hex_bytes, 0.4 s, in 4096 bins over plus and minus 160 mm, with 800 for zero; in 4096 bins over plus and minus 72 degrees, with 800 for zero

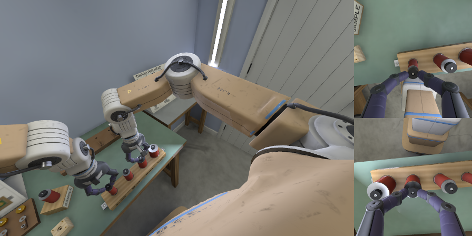R -169 504 271, 0 100 0, -73 0 -68, 16, tips 0 -17 145, 0 16 146. L -268 503 150, 0 100 -1, 71 0 70, 17, tips 0 17 146, 0 -16 146. Base. Camera 610, 0 69 73, 100 0 0

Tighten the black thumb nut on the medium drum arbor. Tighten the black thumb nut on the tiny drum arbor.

7FC805803801805CEEFDE800800800800800800800800800802803D0BFC0800800800800800800800800800
